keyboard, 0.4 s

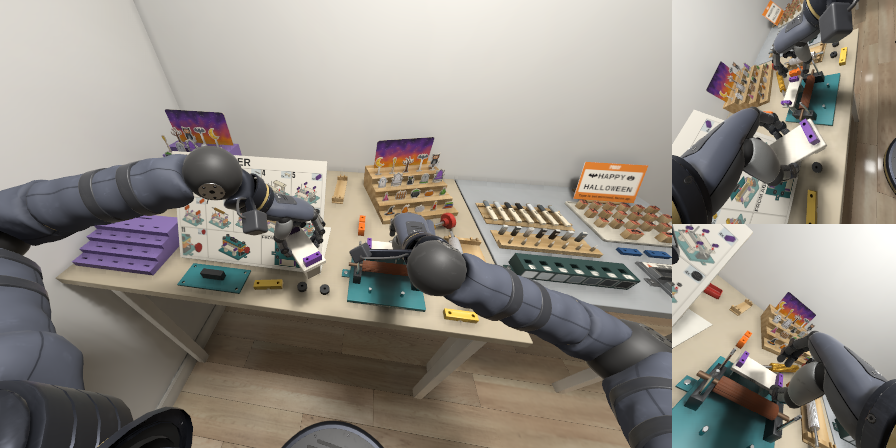R 142 382 359, 5 92 40, 12 -40 91, 37, tips 15 20 125, 24 72 126, 6 72 126, -10 40 66, -21 40 59. L -72 350 321, 0 100 0, -84 0 -54, 44, tips 15 -17 124, 24 -77 126, 7 -77 125, -10 -42 56, -22 -42 51. Base. Camera 521, 0 67 74, 100 0 0

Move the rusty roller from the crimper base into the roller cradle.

R> a9 f10 s5 i2 e1 x2 index 0 1 0 middle 0 1 0 L> a35 f29 w5 e9 x15
